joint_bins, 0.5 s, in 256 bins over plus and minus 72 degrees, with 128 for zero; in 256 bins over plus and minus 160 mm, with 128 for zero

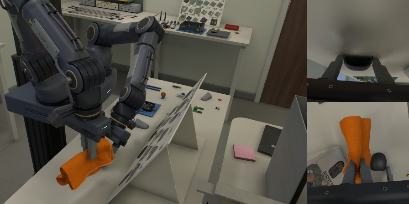R joints 26 18 -2 96 -20 57 -95, 404 -445 936, 1 -1 -100, -97 24 -1, 9. L joints -28 82 31 70 -13 30 -64, 359 -338 818, -23 -63 -74, 94 -35 0, 62. Torso joints 489. Base. Camera 725 -910 1413, -28 83 -49, 93 36 7

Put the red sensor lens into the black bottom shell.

128 128 128 128 128 128 128 11 127 125 128 129 129 130 129 185 128 128 128 128
